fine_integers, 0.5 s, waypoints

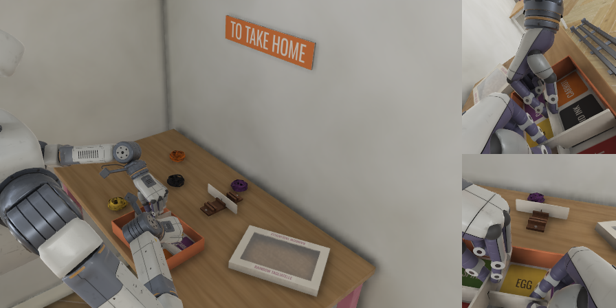R 434 -29 37, 10 51 -85, 99 -15 3, 0, tips 15 38 124, 17 52 125, 6 45 65, -10 43 57, -22 41 52. L 448 39 54, -2 -15 -99, -10 98 -15, 0, tips 15 -41 125, 17 -54 125, 7 -45 63, -11 -43 56, -22 -42 51. Base. Camera -101 -854 905, 60 61 -51, 73 -69 3
43382,-2860,3668,-20730,-17940,-6055,0,1482,3790,12364,1661,5154,12531,632,4457,6471,-1013,4272,5700,-2151,4102,5229,44831,3943,5445,1495,-31060,2345,0,1509,-4112,12466,1678,-5389,12544,651,-4504,6317,-1057,-4290,5641,-2224,-4171,5111,0,0,0

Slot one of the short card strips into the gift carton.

43398,-2855,3646,-20730,-17938,-6053,0,1514,4243,12216,1713,4695,12374,633,4458,6460,-1024,4299,5675,-2064,4008,5292,44800,3921,3914,1498,-31057,2335,0,1635,-4913,12175,1807,-4562,12246,648,-4513,6374,-1075,-4309,5627,-2191,-4170,5099,-3,-17,1
